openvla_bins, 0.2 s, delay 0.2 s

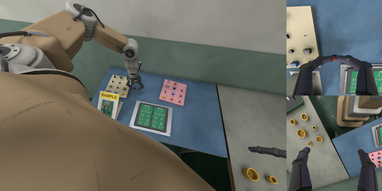R 414 215 306, 0 52 86, -77 -55 33, 126, tips 0 -74 146, 0 74 147. L -57 -47 727, 0 51 86, 98 17 -11, 6, tips 0 13 129, 0 -11 130. Base. Head 40 59. Camera 651, 0 -52 -86

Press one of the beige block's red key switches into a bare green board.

128 128 128 128 128 128 255 128 128 128 128 128 128 163 156 110 128 128 128 0 128 128 128 128 128 128 128 128 128 128 128
